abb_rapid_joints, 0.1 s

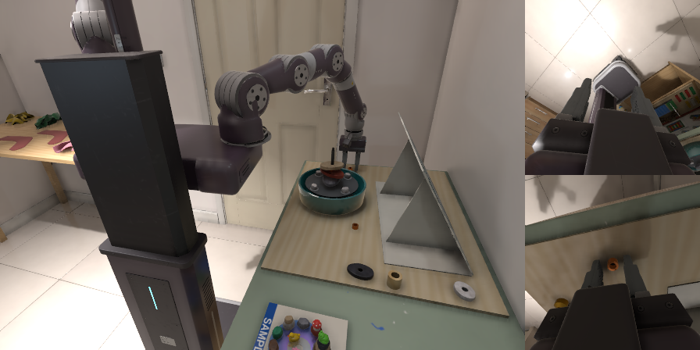R joints 32 81 -8 70 0 37 -29, 493 -457 828, 0 0 -100, -6 -100 0, 36. L joints 36 12 25 121 0 21 -1, 296 356 1006, 0 0 -100, 58 -82 0, 66. Torso joints 788. Base. Camera -603 -441 1367, 84 27 -47, 28 -96 -6
T_ROB_R: MoveAbsJ [31.9,81.0,-7.5,69.7,0.2,37.1,-28.7], vmax, fine, tool0;
T_ROB_R: g_MoveTo 35.6;
T_ROB_L: MoveAbsJ [35.7,12.4,25.4,121.3,0.3,21.0,-0.6], vmax, fine, tool0;
T_ROB_L: g_MoveTo 65.7;
Set_torso [787.8];
Set_base [0.0,0.0,0.0];

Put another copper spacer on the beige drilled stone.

T_ROB_R: MoveAbsJ [31.9,81.5,-7.3,69.4,0.2,36.4,-28.7], vmax, fine, tool0;
T_ROB_L: MoveAbsJ [35.7,12.4,25.4,121.3,0.2,20.9,-0.5], vmax, fine, tool0;
